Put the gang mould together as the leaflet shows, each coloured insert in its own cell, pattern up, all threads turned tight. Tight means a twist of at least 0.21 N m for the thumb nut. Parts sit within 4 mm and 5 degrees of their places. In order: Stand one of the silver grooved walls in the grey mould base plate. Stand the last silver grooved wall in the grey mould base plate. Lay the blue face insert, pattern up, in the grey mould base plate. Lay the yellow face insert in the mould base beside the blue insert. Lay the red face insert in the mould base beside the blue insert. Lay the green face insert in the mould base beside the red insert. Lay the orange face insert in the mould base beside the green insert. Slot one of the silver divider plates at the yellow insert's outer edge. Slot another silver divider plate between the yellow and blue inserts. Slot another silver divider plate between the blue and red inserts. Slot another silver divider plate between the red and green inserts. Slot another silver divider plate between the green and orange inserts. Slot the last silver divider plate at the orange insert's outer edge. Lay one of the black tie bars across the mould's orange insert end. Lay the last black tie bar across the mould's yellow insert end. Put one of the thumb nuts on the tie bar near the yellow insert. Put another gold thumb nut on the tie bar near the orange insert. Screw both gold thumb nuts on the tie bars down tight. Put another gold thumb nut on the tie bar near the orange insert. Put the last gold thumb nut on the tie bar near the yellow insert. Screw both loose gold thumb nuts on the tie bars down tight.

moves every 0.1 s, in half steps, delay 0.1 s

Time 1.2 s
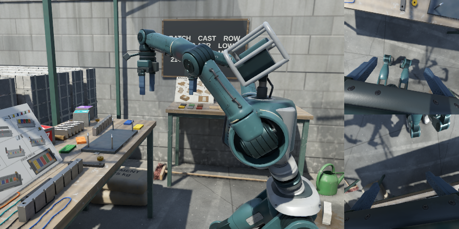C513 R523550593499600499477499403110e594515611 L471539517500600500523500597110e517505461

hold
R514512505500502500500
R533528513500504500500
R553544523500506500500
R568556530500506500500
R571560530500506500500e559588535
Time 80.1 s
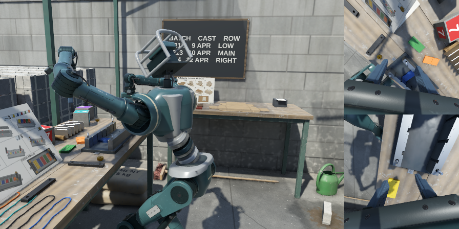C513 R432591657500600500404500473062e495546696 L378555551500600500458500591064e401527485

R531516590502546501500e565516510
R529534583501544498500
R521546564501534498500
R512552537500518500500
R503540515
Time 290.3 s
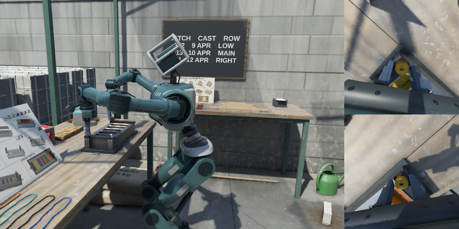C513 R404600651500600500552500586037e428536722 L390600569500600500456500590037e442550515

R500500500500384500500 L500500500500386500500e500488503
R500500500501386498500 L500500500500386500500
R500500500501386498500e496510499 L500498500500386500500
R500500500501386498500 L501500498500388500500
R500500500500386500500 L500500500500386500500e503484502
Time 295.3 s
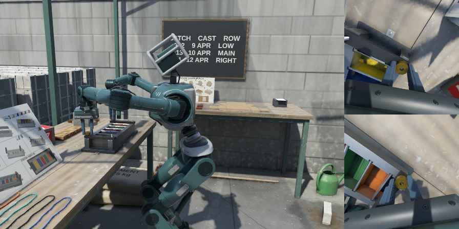C513 R404600651501600499443501582027e426542723 L390600569500600500400500499027e443547515

R500500503503616502500 L500500500500614500500e502504497
R500500503502616501500 L500500500501614498500
R499500502502614501500e504482495 L500500500501614498500
R500500500502612501500 L500500500502614501500
R500500500502614501500 L500500500502614501500
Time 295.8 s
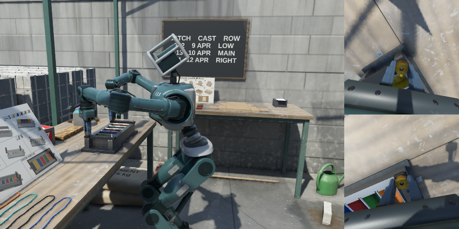C513 R404601651500600500554500584027e428537722 L390600569500600500461500592027e442550515

R500500500502614501500e506480495 L500500500502614501500
R500500500502614501500 L500500500502614501500
R500500500502606501500 L500500500500606500500
R500500500500566500500 L500500500501566498500e500498500
R500500500500524500500 L500500500501524498500
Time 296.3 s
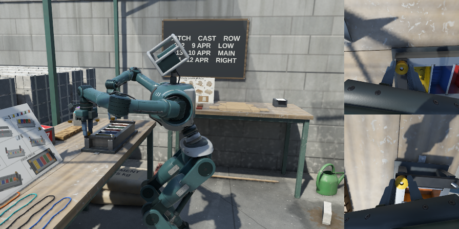C513 R404601651501600500599499510027e429533721 L390600569500600500548500588027e442552515

L500500500500504500500
hold
R498500499500496500510 L500500500500496500510
R500500500500476500500 L500500500500476500500
R500500500500452500500 L500500500500450500500
R499500502500422500500 L502500501500422500500
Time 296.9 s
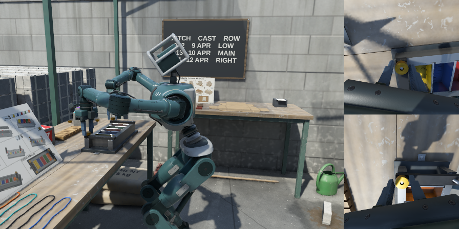C513 R404601651501600500599499513037e429533721 L390600569500600500545500589037e442551515

R499500502500398500500e498512503 L500500500500398500500
R500500500500388500500 L500500500500388500500
R500500500500386500500 L500498500500386500500
R500500500501386498500 L500498500500386500500e502486501
R500500500501388498500 L500500500500388500500
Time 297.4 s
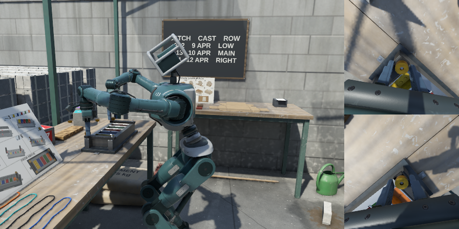C513 R404600651500600500550500587037e428537722 L390600569500600500456500590037e442550515

R498500499500386500500e497510500 L500500500501386498500
R500502500500386500500 L500502500501386498500
R500500500501386498500 L500500500498386499500e502484504
R500500500501388498500 L500498500498388499500
R500500500498386499500 L500500500500386500500
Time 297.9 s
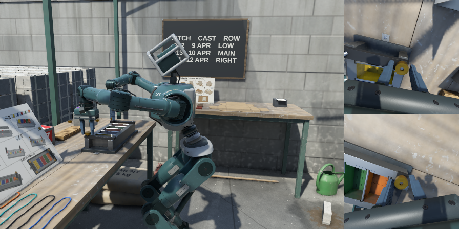C513 R403601651500600501439499580037e426541723 L390600569500600500400500495037e443546515

R500500500498386499500e499508502 L500500500500386500500
R500500500501388498500 L500500500498388499500
R500500500501386498500 L500500500498386499500
R500502500500386500500 L500500500500386500500e503484502
R500500500500388500500 L500500500500388500500
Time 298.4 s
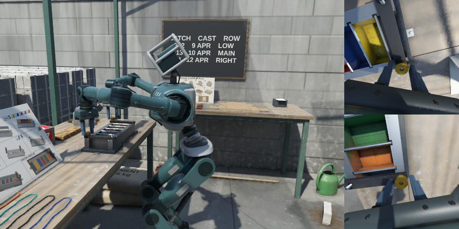C513 R404601651500600500400500495037e426544723 L390600569500600500448500415037e443544516

R500500500501386498500 L500500500500386500500
R500500500501386498500e498506499 L500500500498386499500
R500500500500386500500 L500500500498386499500
R500498500500386500500 L500498500500386500500e504480505
R500500500501388498500 L500500500500388500500
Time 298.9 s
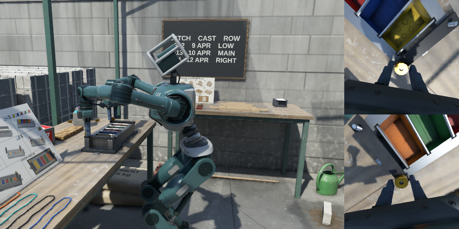C513 R403601651500600500456500410037e425547723 L390600569500600500550500413037e444541516

R500500500501386498500 L500500500498386499500
R500502500501386498500e497508498 L499500502498386499500
R500500500500386500500 L500500500500386500500
R500500500500386500500 L500500500500386500500
R500500500501396498500 L500500500500394500500e504480508
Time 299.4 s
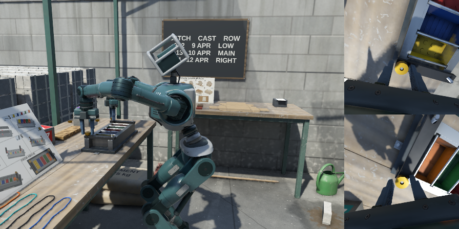C513 R404601651500600500566500425037e424551724 L390600569500600500599500513037e445535518

R499500502501436498500 L500500500500434500500
R500500500500476500500
R500500500
L500500500500500500500
hold
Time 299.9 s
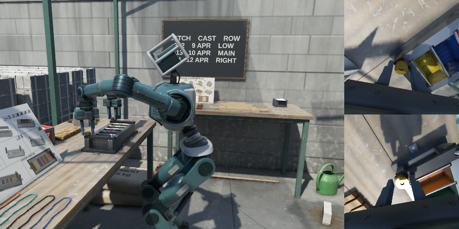C513 R403601651500600500591500458037e424551723 L390600569500600500586500551037e445533519

hold
R500500500500524500487 L498500499500524500487
R501500498500552500500e501490498 L498500499500552500500
R501500498500580500500 L500500500500580500500
R497500500499602502493 L500500500500602500493
R499500502500612503500e503488500 L500500500500612500500
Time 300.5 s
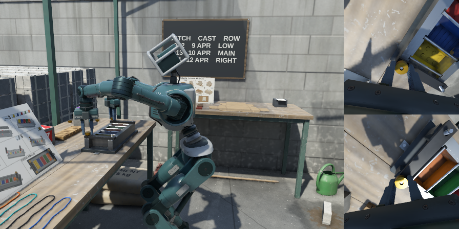C513 R404601651500600500554500416027e424550723 L390600569500600500600500497027e445536518

R499500502500614503500 L500500500500612500500
R499500502499614502500 L500500500500612500500
R499500502500612500500e503488500 L500500500500614500500e498512496
R499500502500614500500 L500500500500614500500
R499500502500614503500 L500500500500614500500
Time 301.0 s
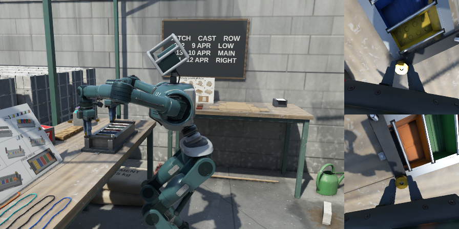C513 R404601651500600500461500408027e425548723 L390600569500600500554500416027e444540517

R499500502500614503500e504484498 L500500500502614501500
R499500502500614503500 L500500500503614500500
R499500502500612503500 L500500500501612498500e500508497
R499500502500614503500 L500500500503614500500
R499500502500614503500 L500500500503614500500
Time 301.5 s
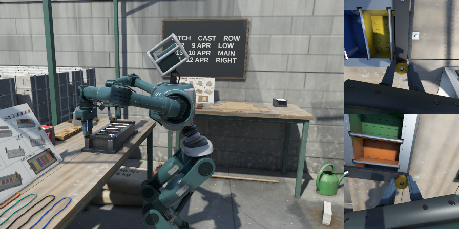C513 R404601651500600500401501490027e425544723 L390600569500600500453500412027e443543516

R499500502500614503500e504486498 L500500500500614500500
R499500502500614503500 L500500500500612500500
R499500502500614503500 L500500500503614500500
R497500500500612503500e505482496 L500500500503614500500e500508497
R500500500500472500500 L500500500500472500500
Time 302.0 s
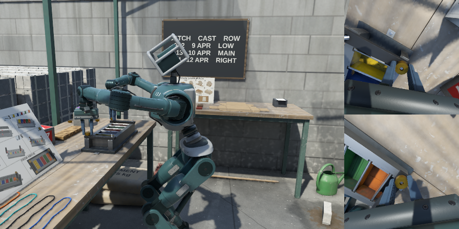C513 R404601651501600500443501582027e426542723 L390600569500600500400500498029e442547515

hold
L499500502498456499500
L500500500
hold
R498500499500508500500
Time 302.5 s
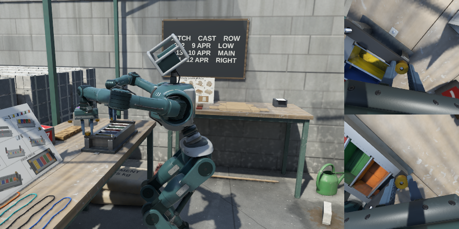C513 R404601651501600500426501567027e426542723 L390600569500600500403500475028e443546515

R497500498500528500500
R494500495502554501500
R494500495502584501500
R494500495500606503500
R494500495499612504500e504484495
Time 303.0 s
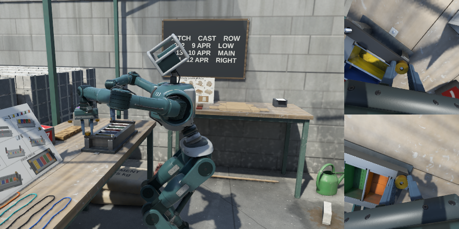C513 R404601651502600501466500594027e426541722 L390600569500600500403500475028e442546515

R494500495499614504500e504482495
R494500495500614503500e502482494
R494500495500614503500e502482491
R494500495500616503500e503482492
R494500495500616503500e503482492
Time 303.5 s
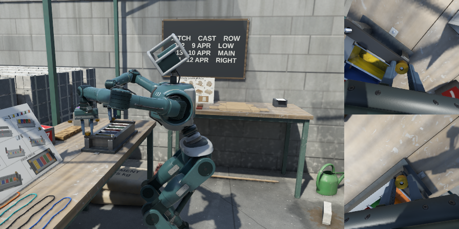C513 R404601651502600500566499575027e427537722 L390600569500600500403500475028e442546515

R494500495500614503500e503482492
R494500495500602503500
R494500495500558503500
hold
hold
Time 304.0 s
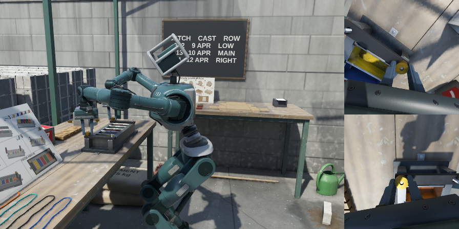C513 R404601651502600501600498507027e428533720 L390600569500600500403500475028e442546515

R496500495499478502510
R496500495500450500500
R500500497500422500500
R502500501500402500500
R502500501500392500500e498512506
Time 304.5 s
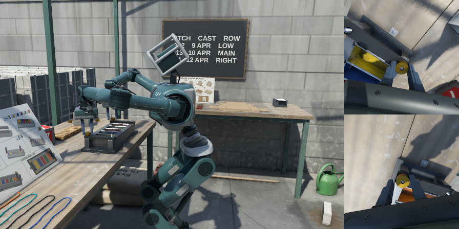C513 R403601651501600501582499558037e427536721 L390600569500600500403500475028e442546515

R502500501498390499500
R499500502498390499500
R499500502498390499500e499512507
R500500500500390500500
R500500500500390500500
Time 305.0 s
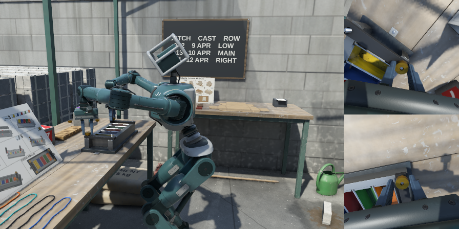C513 R403601651501600500502500600037e427539722 L390600569500600500403500475028e443546515

R500500500498390499500
R500500500498390499500e499510504
R500502500500390500500
R500500500500390500500
R500500500501392498500
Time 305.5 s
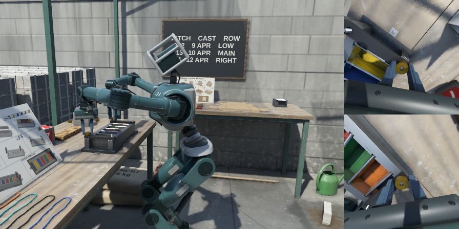C513 R404601651500600500410500543037e426543723 L390600569500600500403500475028e442546515

R500500500501390498500e497508500
R500500500500390500500
R500500500500390500500
R500500500501390498500e497508500
R500500500501390498500
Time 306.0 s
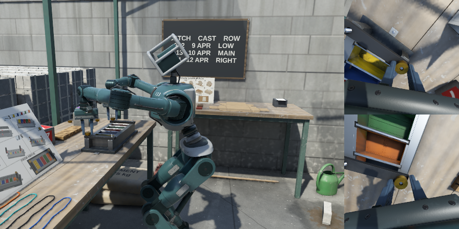C513 R404601651500600500412500453037e425546723 L390600569500600500403500475028e442546515

R500500500498390499500
R500500500498390499500
R500500500501390498500e497508500
R500500500501390498500
R500500500500390500500e498504499
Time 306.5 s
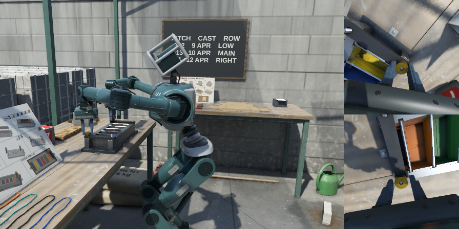C513 R404601651500600500496500400037e424549723 L390600569500600500403500475028e443546515

R500500500500390500500
R500500500500390500500
R500502500501398498500
R500500500501436498500
hold
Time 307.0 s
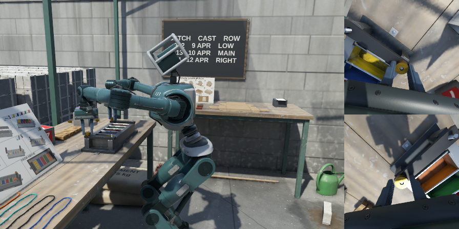C513 R404601651500600500580500440037e424552723 L390600569500600500403500475028e442546515

R500500500
hold
R500502500500504500487
R503502502499522502500e504492501
R504500505499548502500
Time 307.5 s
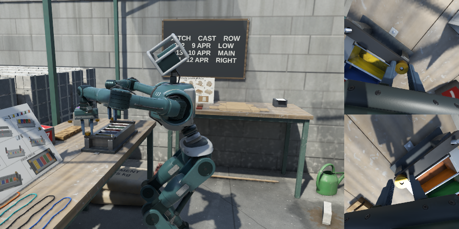C513 R404601651500600500581500441033e423552723 L390600569500600500403500475028e442546515

R502498504499578502500
R502498504502598501495
R503498502500608500500e502486497
R503498502500610500500
R503498502500610500500
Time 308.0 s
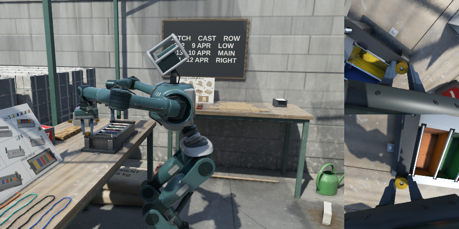C513 R404601651500600500512500401027e424550724 L390600569500600500403500475028e443546515

R503498502500612500500
R503500502500612500500e504486501
R503500502499612502500
R503500502499610502500
R503498502500610500500
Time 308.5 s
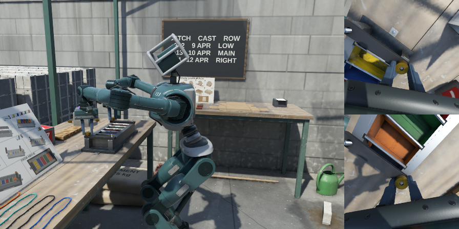C513 R404601651500600500420500440027e425547724 L390600569500600500403500475028e442546515

R503498502500610500500e504486501
R503498502500612500500
R503498502500612500500
R503498502500610500500e504486498
R503498502500612500500
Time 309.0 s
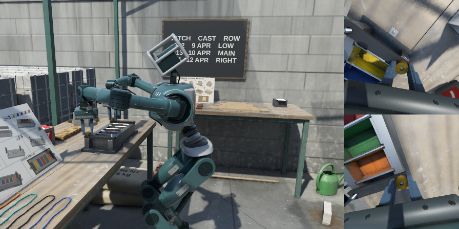C513 R404601651500600500412500547027e426544723 L390600569500600500403500475028e443546515

R503498502502612501500
R503498502502610501500e504486501
R503498502500606500500
R500500500500486500500
hold
